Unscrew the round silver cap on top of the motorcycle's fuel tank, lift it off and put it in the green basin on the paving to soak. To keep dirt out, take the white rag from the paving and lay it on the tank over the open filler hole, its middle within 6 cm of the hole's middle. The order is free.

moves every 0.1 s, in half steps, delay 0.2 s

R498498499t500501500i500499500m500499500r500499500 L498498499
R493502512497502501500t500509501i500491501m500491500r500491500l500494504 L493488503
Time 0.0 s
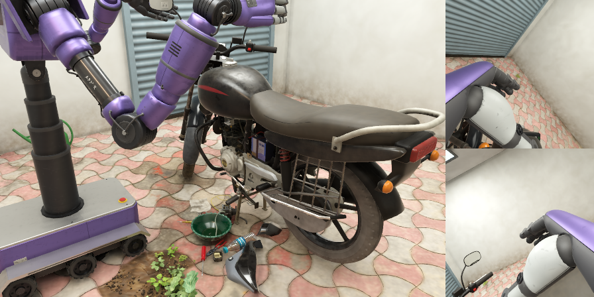C525 R524522598503533595595470507168t526482716i537682718m507683719r478684713l451681680e419609520 L428524793594533495500484401168t526518716i537318718m507317719r478316713l451319680e289574815

R483506534492504502500t500512501i500486501m500488500r500488500l500491505 L489472510
R473510563486508503500t500516501i500486500m500488500r500488500l500493504 L483454520
R465514587482512503500t500513500i500488500m500488500r500488500 L478440528e499468516
R462518599479512503500t500513500i500488500m500488500r500488500l501492504e520490513 L475432532e497462520
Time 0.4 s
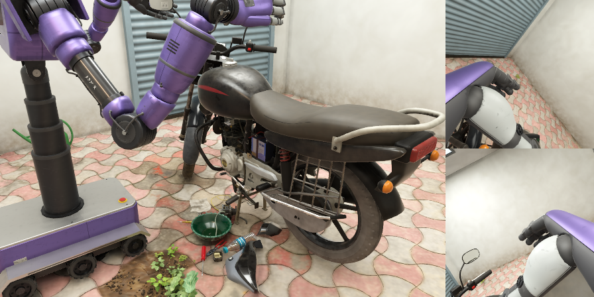C525 R522524603504536593596471507154t526492717i537670720m507673719r478674713l451674684e419609520 L426520794594533495500484401168t526518716i537318718m507317719r478316713l451319680e289573816

R461518601479510503500t500506500i500494500m500488500r500488500l501490504e531482519 L475430532e499464516
R461518601479510503500t500505500i500495500m500495500r500495500l501490504e540476523 L478436528e500472512
R462518599477510502500t500501500i500499500m500501500r500496500e550470529 L482448522e499478509
R462518599477508502500t500505500i500497500m500501500 L485462517
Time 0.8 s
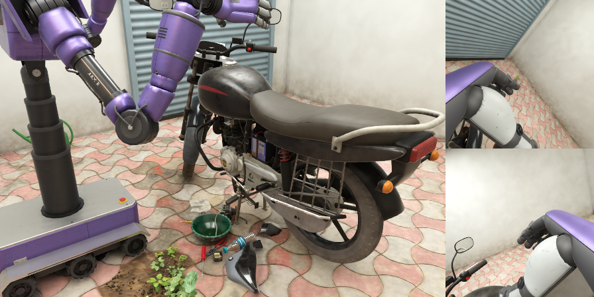C525 R515529623512550585597476500127t526506718i537658719m507659719r478659713l452664688e422607520 L422506801594534495500483401168t526518716i537318718m507317719r478316713l451319680e289564820

R463518602479508503500t500501500i500499500 L490472513
R465520601479508503500t500503500i500498500m500497500 L493482507
R470522601479506503500t500499500i500501500m500496500
R473524603479506503500m500497500
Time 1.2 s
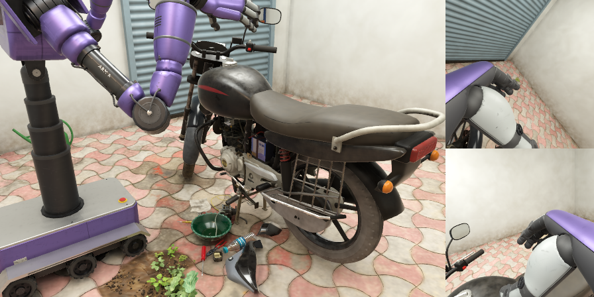C525 R508535645519564574597478493123t526509718i537656719m507660719r478657713l452660690e433599527 L419499805594534495500484401168t526518716i537318718m507317719r478316713l451319680e289559822

R479528605478506505500i500501500
R484530605480506506500
R489532604480506506500
R492536603481508504500
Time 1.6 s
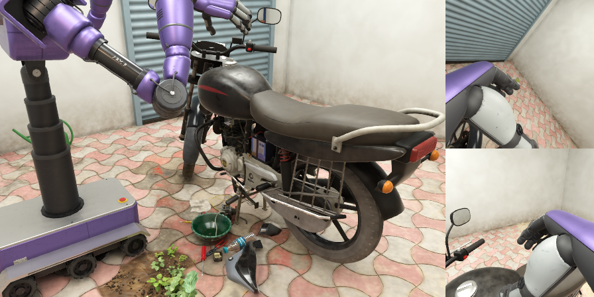C525 R504542666524576561597480487122t526508718i537656719m507656719r478657713l452660690e446590547 L419499805594534495501484401168t526518716i537318718m507317719r478316713l451319680e289558822

R497536604479508503500
R499540603479508503500
R503540601481508504500e504470604
R503542601482508506500e497470604
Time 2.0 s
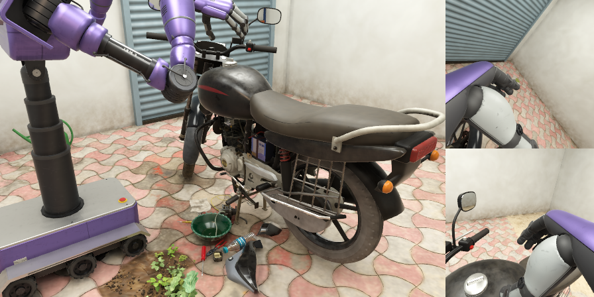C525 R504551688525586545596481482122t526508718i537656719m507656719r478657713l452660690e452583573 L419499805594533495501484401168t526518716i537318718m507317719r478316713l451319680e289559822

R503540601483510504500e490470607
R501536590485508502500
R502528569487506502500
R501516540496502500500
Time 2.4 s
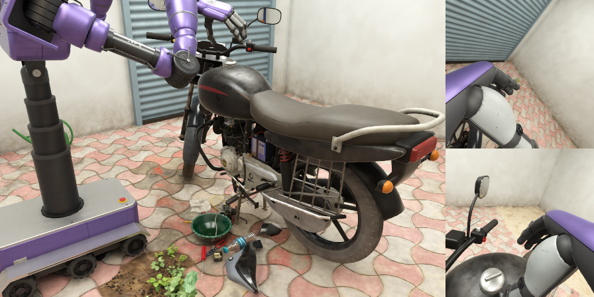C525 R505560709525593528595482476122t526508718i537656719m507656719r478657713l452660690e452574598 L419499805594534496501484401168t526518716i537318718m507317719r478316713l451319680e289559822

R496510510
hold
R499504490 L498496496
hold
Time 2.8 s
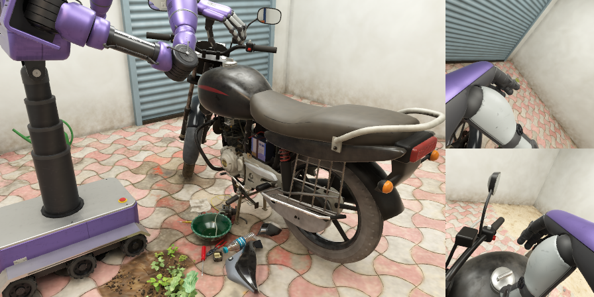C525 R505563716525594522595480475122t526508718i537656719m507656719r478657713l452660690e450569609 L419499805594533495500484401168t526518716i537318718m507317719r478316713l451319680e289559822

hold
hold
R498494499 L495494497
hold
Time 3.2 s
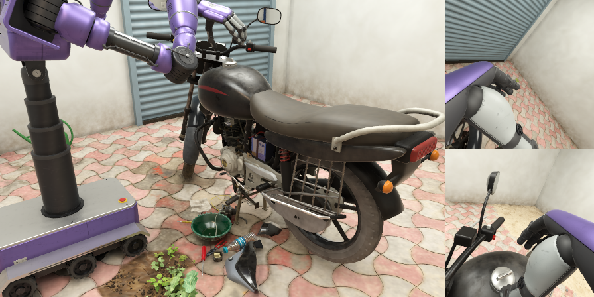C525 R505564716525594524595481475122t526508718i537656719m507656719r478657713l452660690e450571608 L419499805594533495500484401168t526518716i537318718m507317719r478316713l451319680e289559822

hold
hold
R496496502t500501500i500499500m500499500r500499500l500498501e503488502
R488492519500498500500t500510500i500491500m500491500r500491500l500491501e531442489
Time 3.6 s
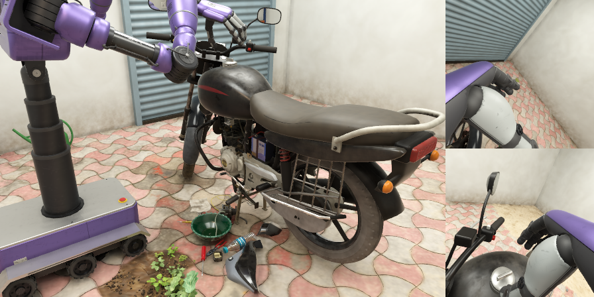C525 R505564716525594524595481475122t526508718i537656719m507656719r478657713l452660690e450571608 L419498805594533495500484401168t526518716i537318718m507317719r478316713l451319680e289559822

R488492523497498501500t500503500i500499500m500499500r500494500l500495501e557392469
R498504503497502505500t500511500i500495500m500497500r500495500l500496500e562368456 L497498498
R513514480496506510500t500504500i500495500m500495500r500496500l499496500e550378453
R513512475497506512500i500495500m500495500r500495500e526428474
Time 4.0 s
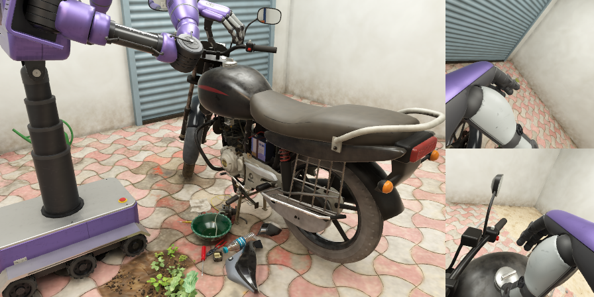C525 R504564720527594522595479475112t527514718i537652719m507652719r478650713l452653691e457559604 L419498805594533495501484401168t526518716i537318718m507317719r478316713l451319680e289559822

R506506487499502513500t500502500i500495500m500495500e508472495
R500504500498500511500t500504500i500498500m500499500e499488513
R502514504494504510500t500501500i500498500m500498500
R505536508489512514500t500504500i500497500m500498500
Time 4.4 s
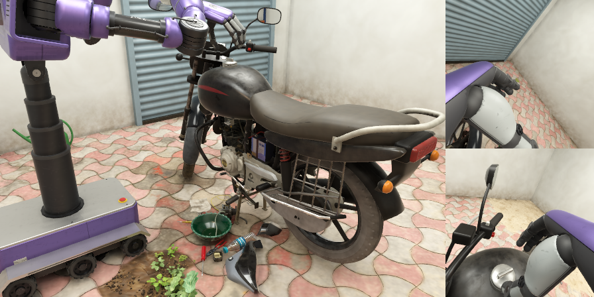C525 R506567716523595520594484471102t527519718i537647719m507647719r478646713l452649691e464542597 L419498805594533495501484401168t526518716i537318718m507317719r478316713l451319680e289559822

R507556511486516519500t500499500i500499500e478496569
R510562514483518520500e478478569
R511554509484518518500m500499500e479470564
R508542505489516514500e480472563
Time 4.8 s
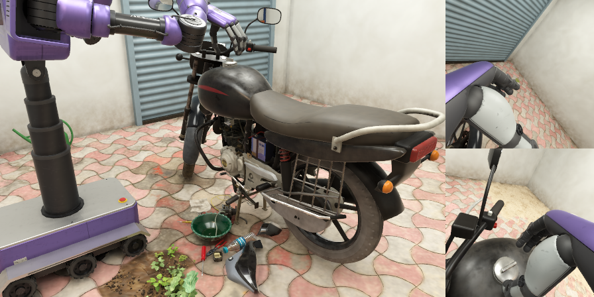C525 R507576718510599509593494463097t527521718i536644719m507645719r478645713l451649691e462540605 L419498805594533495501484401168t526518716i537318718m507317719r478316713l451319680e289558822

R505534503492510509500e482482548
R502526501e490490527
R498518499e496498510
R498510496e499498506
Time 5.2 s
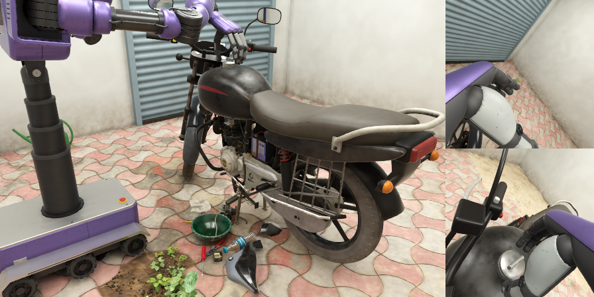C525 R508586719498600499589501454098t527520718i537644719m507644719r478645713l451649691e458534616 L419498805594533495501484401168t526518716i537318718m507317719r478316713l451319680e289558822

R499504497e496498510
Re493500515
hold
hold
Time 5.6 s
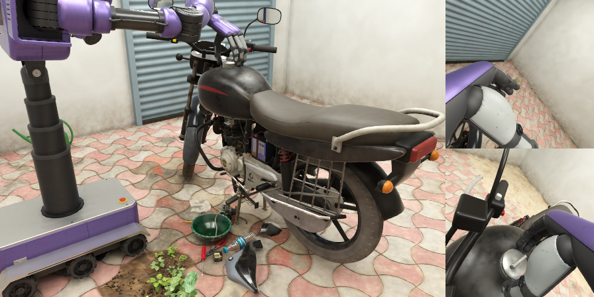C525 R509589719501600500589499454098t527520718i537644719m507644719r478645713l451649691e459532615 L419498805594533495500484401168t526518716i537318718m507317719r478316713l451319680e289558822

hold
hold
R497500498
R495500497
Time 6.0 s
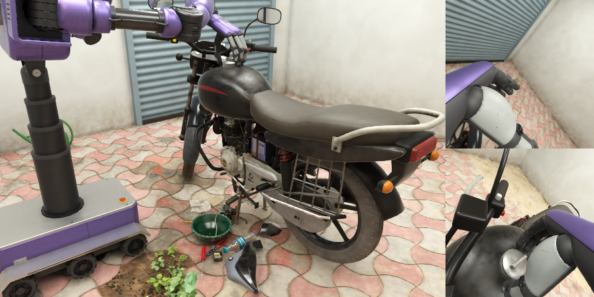C525 R509589719500600500589500454098t527520718i537644719m507644719r478645713l451649691e459532614 L419498805594533495500484401168t526518716i537318718m507317719r478316713l451319680e289558822

hold
hold
hold
Rt500508500i500492500m500492500r500492500l500492500
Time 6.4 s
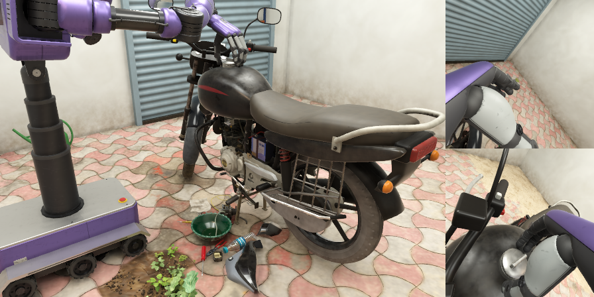C525 R508589719500600500589500455098t527520718i537644719m507644719r478645713l451649691e459533614 L419498805594533495500484401168t526518716i537318718m507317719r478316713l451319680e289558822

Rt500512500i500488500m500488500r500488500l500488500
Rt500512500i500488500m500488500r500488500l500488500
Rt500510500i500488500m500488500r500488500l500489500
Rt500497500i500495500m500495500r500495500l500495500
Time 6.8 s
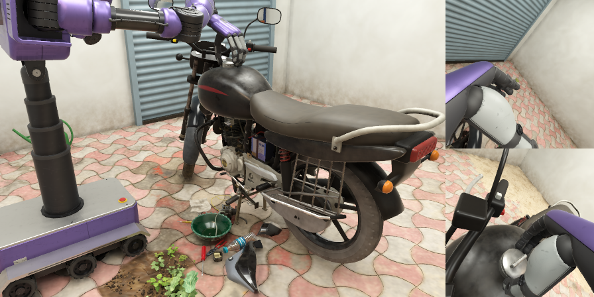C525 R508589719500600500589500454080t527529718i536635719m507635719r478636713l451639691e459533614 L419498805594533495500484401168t526518716i537318718m507317719r478316713l451319680e289558822

Rt500498500i500499500m500499500r500494500l500495500
Rt500507499i500497499m500500499
Rt501518498i500492499m500497499
Rt501526496i500487498m500495498
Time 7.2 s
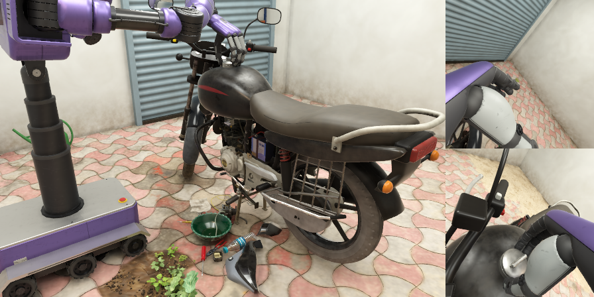C525 R508589719500600500589500454075t526528718i537630720m507629719r478627713l451631691e459532614 L419498805594533495500484401168t526518716i537318718m507317719r478316713l451319680e289558822

Rt501523496
Rt501523497i500485498m500493499r500497500l500496500
Rt501522497
R499496497499492502500t501521497m500494499r500497500
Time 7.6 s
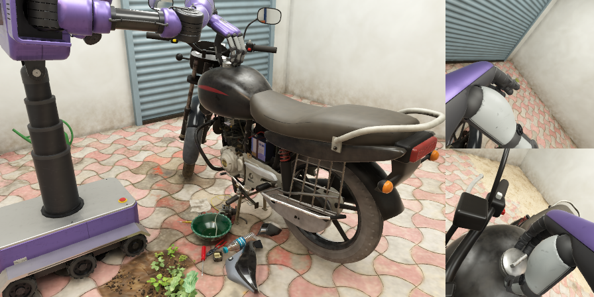C525 R508589719500600500589500454070t526532717i537630719m507627718r478626713l451630691e459533614 L419498805594533495500484401168t526518716i537318718m507317719r478316713l451319680e289558822

R499498497499476502500t501520497i499486498
R498498499502454501500t500519497i499488498m500496499
R498498499502432501500t497517497i500489498e528506421
R498498499502418501500t495516497m501498499
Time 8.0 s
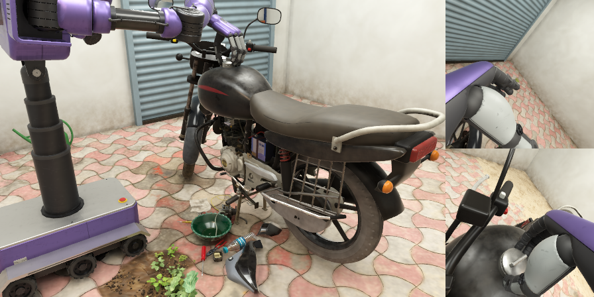C525 R508589719500600499594499465069t530532718i536630720m507626719r478622713l451626691e460532612 L419498805594533495500484401168t526518716i537318718m507317719r478316713l451319680e289558822

R499498497503412502500
R498498496505414503500t495515498i501490499e521512398
R499498494504418505500t498515498i500488498m500496499
R497498493505422503500t499516497m500495499e510504426
